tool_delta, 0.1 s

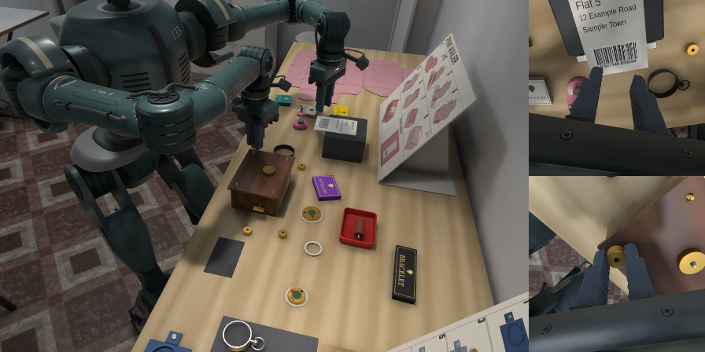R -14 545 799, 0 100 -1, 73 0 -68, 18. L 170 512 935, 0 100 -1, -61 -1 -79, 30. Base. Camera 646, 1 63 77, 100 -2 0

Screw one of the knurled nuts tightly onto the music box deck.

R497500505500500500482 L500500500 B500500500
